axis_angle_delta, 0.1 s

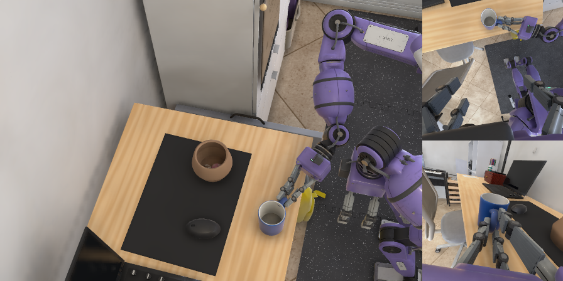R 524 244 62, 44 86 -25, 89 -46 0, 13. L 351 339 388, 0 0 -100, 0 -100 0, 128. Camera 484 937 1663, 17 -46 -87, -97 -25 -5

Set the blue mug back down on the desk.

right position: 0.0 0.0 0.0; rotation: 0.96 -0.24 -0.13 0.2; gripper: 4.3
